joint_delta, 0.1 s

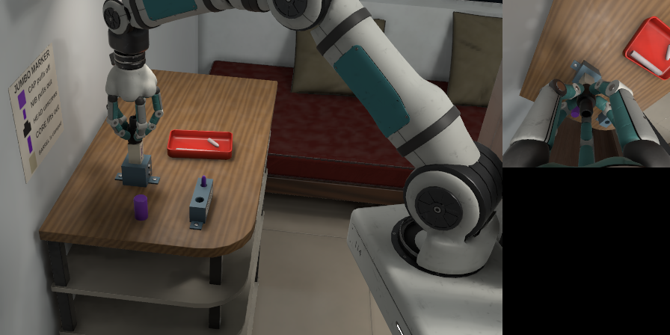R joints 49 45 71 0 64 169, 496 -497 128, 0 0 -100, -79 62 0, 24, tips 0 -20 147, 20 -5 147, 12 16 146, -12 17 147, -19 -6 147. Torso joints 647. Camera 522 640 813, -20 -80 -57, -98 21 5

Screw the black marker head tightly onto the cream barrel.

R500500499499501497487t500501500i499500500m500499500r500499500l501500500
